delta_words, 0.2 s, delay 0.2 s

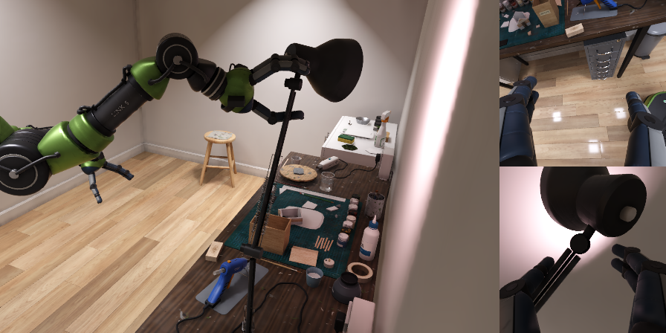R 102 154 705, 100 -5 -3, -6 -95 -30, 85, tips 0 -52 146, 12 50 147, -12 50 147. L -459 655 1215, 68 71 -19, -50 25 -83, 126, tips 0 75 145, 12 -74 147, -12 -74 147. Camera 1601, 2 41 91, 100 -6 0

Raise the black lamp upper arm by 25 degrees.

R left 10 up 12 near 23 tipaway 3 tipright 1 close 2t500501500i500500500m500501500 L right 0 tipaway 0
